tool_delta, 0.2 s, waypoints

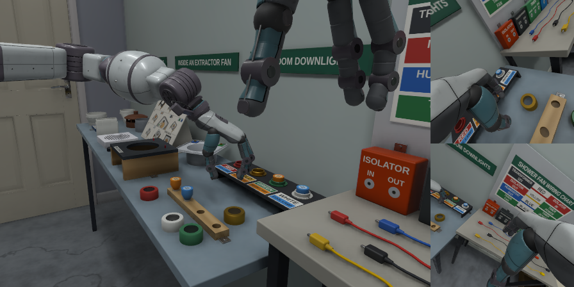R 93 23 276, 0 100 0, 86 0 50, 119, tips 21 -14 152, 30 130 154, 6 130 155. L 34 275 741, 3 100 1, -100 3 0, 48, tips 21 -24 153, 29 -92 155, 6 -92 154. Base. Camera 379, 0 25 97, 100 -1 0

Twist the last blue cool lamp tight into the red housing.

R500500500500500500500t500500500 L497549502499500481499t500500500i500500500m500500500
